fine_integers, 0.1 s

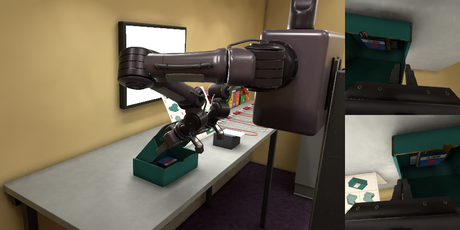R 494 -115 1050, 68 0 -74, 3 100 3, 2. L 474 100 1064, 71 0 -71, -3 100 -3, 14. Base. Camera -176 902 1474, 58 -77 -25, -80 -61 3
49356,-11477,104983,527,23980,152,213,47449,9966,106388,-483,23574,-188,1423,0,0,0

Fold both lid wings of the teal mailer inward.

49344,-11499,105037,547,23852,105,4,45162,10584,108510,-970,23963,-1011,1413,3,7,1
